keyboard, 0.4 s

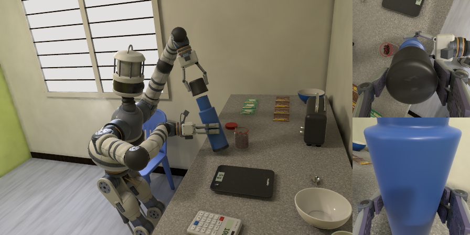R 117 537 1158, 100 5 0, 2 -30 -95, 72. L 58 349 1216, 27 93 -24, -96 27 -3, 72. Camera 655, -4 38 93, 99 10 0

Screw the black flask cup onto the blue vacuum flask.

R> x10 L> d2 f5 s6 q6 j3 x10
